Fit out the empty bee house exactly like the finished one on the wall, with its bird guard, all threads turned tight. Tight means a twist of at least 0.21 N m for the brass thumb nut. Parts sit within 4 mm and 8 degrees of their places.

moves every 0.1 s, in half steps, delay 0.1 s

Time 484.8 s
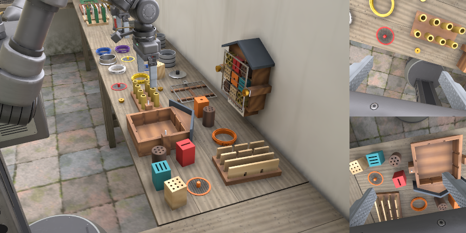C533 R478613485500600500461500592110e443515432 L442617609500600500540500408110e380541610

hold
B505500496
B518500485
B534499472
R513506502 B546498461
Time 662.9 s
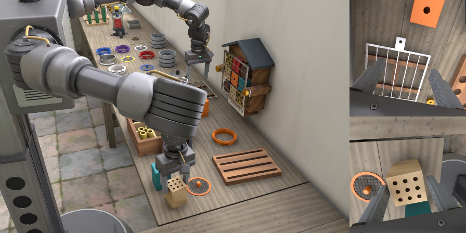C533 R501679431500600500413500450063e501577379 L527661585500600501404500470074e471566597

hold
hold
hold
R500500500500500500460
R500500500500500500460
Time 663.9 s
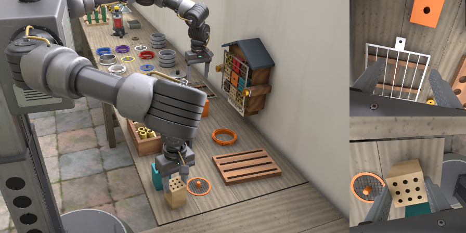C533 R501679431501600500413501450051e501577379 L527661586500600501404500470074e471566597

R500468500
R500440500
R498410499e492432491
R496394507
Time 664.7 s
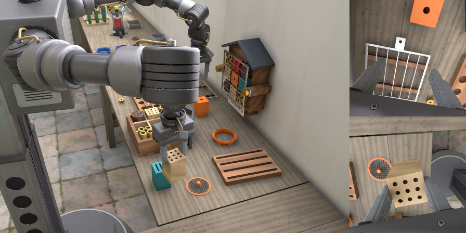C533 R498650436501600500413501451051e501555384 L526661585500600501404500470074e471566597

R459494609500506500500e545480626
R456498610500506500500e537488632
R455498608500506500500e527492631
R456498606502506501500e515496632
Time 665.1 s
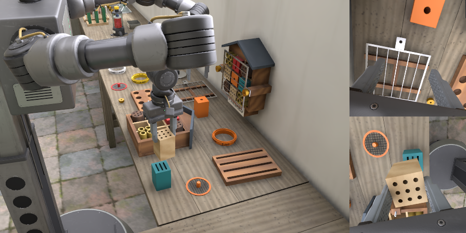C533 R490649459501600499411500455051e509552412 L527661586500600501405500470074e471566597

R456500606502506501500e507498628
R456500604502506501500e498500625
R458500604500508500500e491500619
R458498606500508500500e481502618
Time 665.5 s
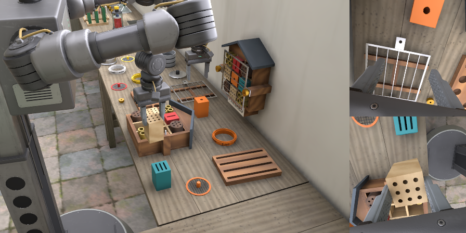C533 R480649481500600500409500459051e509552440 L527661585500600501404500470074e471566597

R456498606500506500500e474504613
R458500604502506501500e468506605
R460508599502506501500e467510595
R468520580
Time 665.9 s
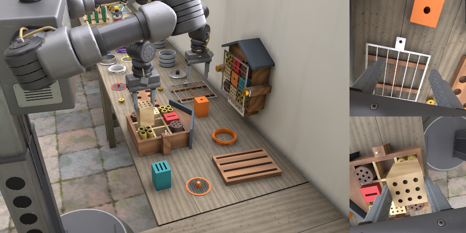C533 R471649504500600500407500464051e503553463 L527661586500600500404500470074e471566597

R481538549500502500500
R492550519
R499548502
R501536498
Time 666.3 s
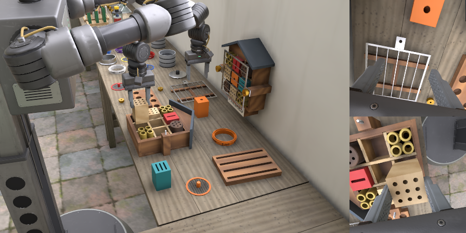C533 R468657513500600500406500466051e501561471 L527661586500600500404500470074e471566597

hold
hold
R500498500
hold
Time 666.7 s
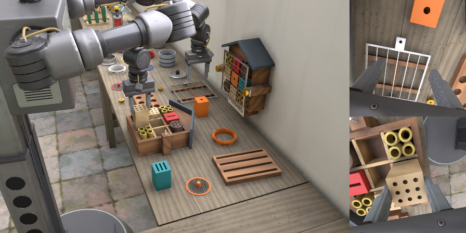C533 R468661513500600500406500466051e501563471 L527661586500600500404500470074e471566597

hold
hold
hold
R500500500
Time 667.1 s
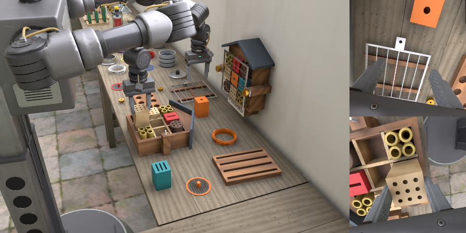C533 R468661513500600500406500465051e501563471 L527661586500600500404500470074e471566597

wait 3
R500502500
R500506500500502500500
R500510500
R500514500
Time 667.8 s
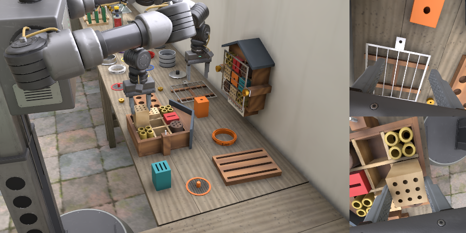C533 R468662513500600500406500466051e501565471 L527661586500600501404500470074e471566597

R500524500
R500532500
R500544500
R500552500
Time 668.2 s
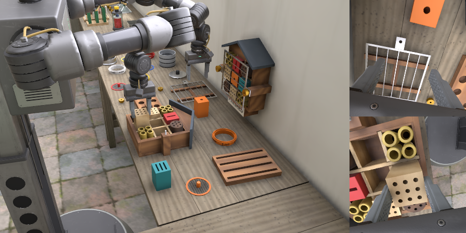C533 R468668513500600500406500466051e501570472 L527661586500600501404500470074e471566597

R499546498
R500532500e498520506
R500516500
R500504500
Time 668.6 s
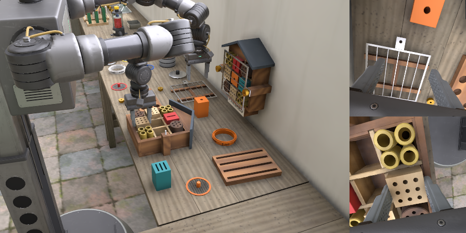C533 R468677513500600500406500466051e500576473 L527662586500600501404500470074e471567597

hold
hold
R500500500500500500510
R500500500500500500505
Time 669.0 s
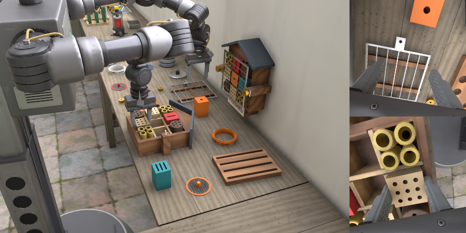C533 R468677513500600500406500466051e500576473 L527661586500600501404500470074e471567597

hold
hold
R498496499
R499476498
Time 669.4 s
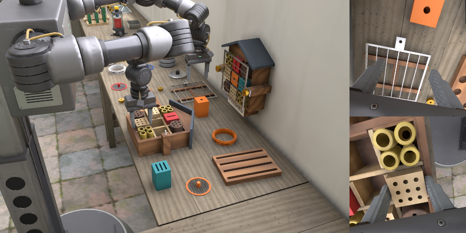C533 R468677513500600500406500466056e500576473 L527661586500600501404500470074e471567597

R501456496500498500500
R506444481500486500500
R512446462500474500503
R517464451500466500500
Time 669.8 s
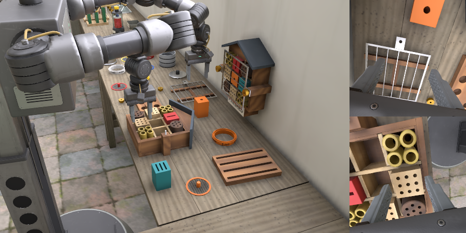C533 R469666509500600500410500457056e503567468 L526661586500600500404500470074e471567597

R518486447500462500505
R519498445500460500500
R519500445500460500500e516488453
R519502445500462500500e517488449
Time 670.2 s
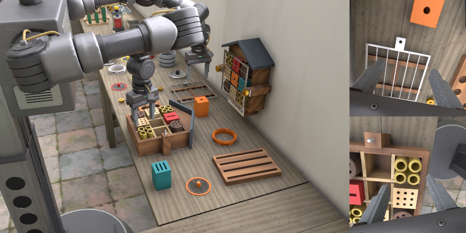C533 R473664499500600500423500436061e506564460 L527661585500600501404500470074e471567597

R519500445500462500504
R519500445500462500500
R519500445500460500500
R519500445498460499500
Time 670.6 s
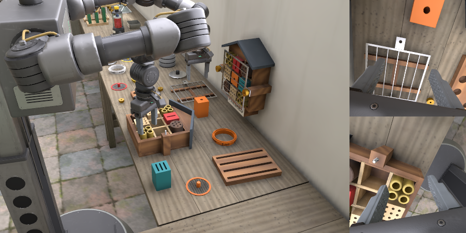C533 R477665486500600501448501415065e510563446 L527661585500600501404500470074e471567597

R519500445498462499504
R518500447500462500500
R519500445500462500500
R517500444500462500500e503494440
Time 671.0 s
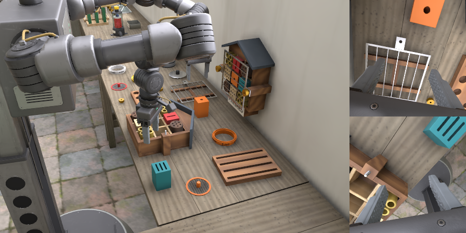C533 R481665474500600500474500403069e512562433 L527661586500600500404500470074e471567597

R519500445500462500503e501490440
R519500445500460500500e499498435
R518500447500460500500e497502432
R519500445500460500500e494498436
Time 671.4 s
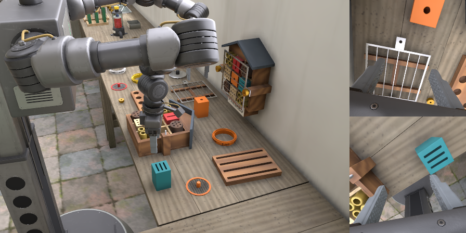C533 R485665464500600500500500400072e512561423 L527661586500600501404500470074e471567597

R519502445500462500504e493500433
R518516447500462500500
R514530452500466500500
R509540471501480498500
